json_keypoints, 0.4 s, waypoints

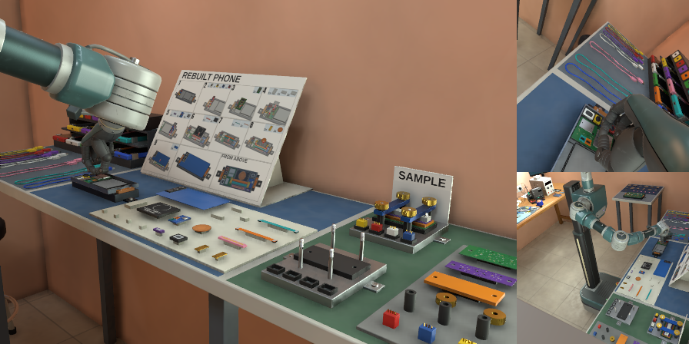R 534 170 29, 0 0 -100, 2 100 0, 0, tips 16 41 106, 20 50 107, 7 45 63, -10 43 56, -22 42 51. Base. Camera -48 -876 332, 72 65 -25, 68 -74 1
{"arm": {"points": [533.3, 170.6, 148.9, 533.6, 160.3, 28.9, 534.1, 180.3, 28.9], "thumb": [16.2, 40.6, 105.8], "index": [20.2, 50.1, 107.1], "middle": [6.5, 45.2, 63.0], "ring": [-10.0, 43.1, 56.3], "little": [-22.0, 41.6, 51.0]}, "base": [0.0, 0.0, 0.000]}

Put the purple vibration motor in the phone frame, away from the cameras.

{"arm": {"points": [531.5, 160.5, 152.9, 531.8, 150.5, 32.9, 532.2, 170.5, 32.9], "thumb": [18.5, 45.8, 102.8], "index": [20.7, 45.0, 104.0], "middle": [6.5, 45.3, 63.1], "ring": [-10.0, 42.6, 56.5], "little": [-22.0, 41.5, 52.0]}, "base": [-0.1, -0.4, 0.000]}
